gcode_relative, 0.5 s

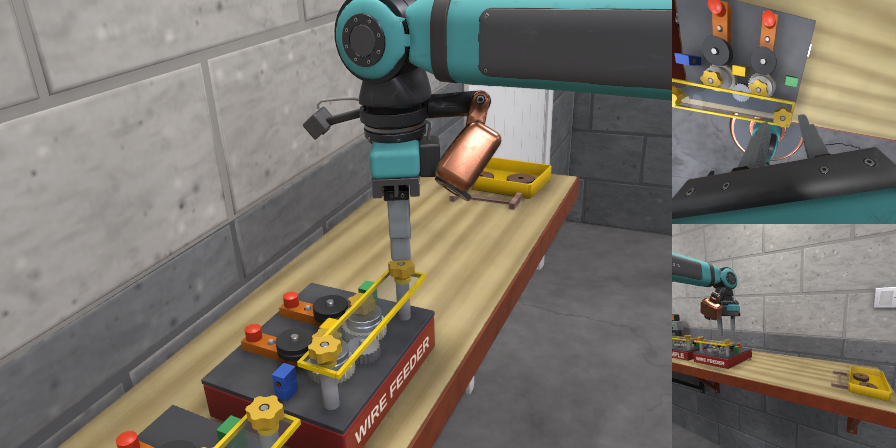R 409 -75 1034, 0 0 -100, 33 -94 0, 40. Camera 177 509 1350, 43 -80 -42, -90 -43 -9

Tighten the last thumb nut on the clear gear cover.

G91 G1 X-27.0 Y-90.4 Z55.7 A0.0 B0.0 C0.0 S83.3
